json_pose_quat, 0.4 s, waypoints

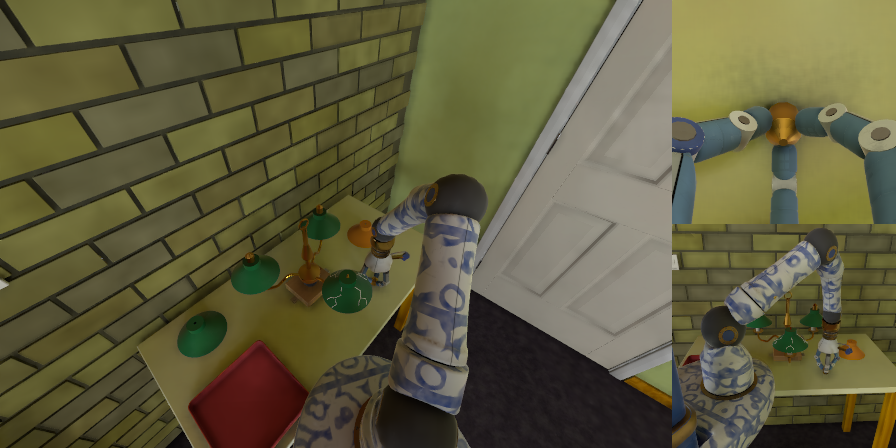R 497 -146 25, 0 1 -100, -78 63 0, 19, tips 0 -18 145, 14 9 145, -15 9 145. Base. Camera 19 129 813, 69 -19 -70, -27 -96 0
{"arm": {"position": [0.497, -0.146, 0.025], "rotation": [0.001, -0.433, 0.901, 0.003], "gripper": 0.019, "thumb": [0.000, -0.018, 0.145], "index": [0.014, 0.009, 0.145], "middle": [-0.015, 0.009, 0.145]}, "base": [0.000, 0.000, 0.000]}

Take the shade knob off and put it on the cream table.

{"arm": {"position": [0.497, -0.145, 0.034], "gripper": 0.024, "thumb": [0.000, -0.021, 0.145], "index": [0.017, 0.011, 0.145], "middle": [-0.018, 0.010, 0.146]}}
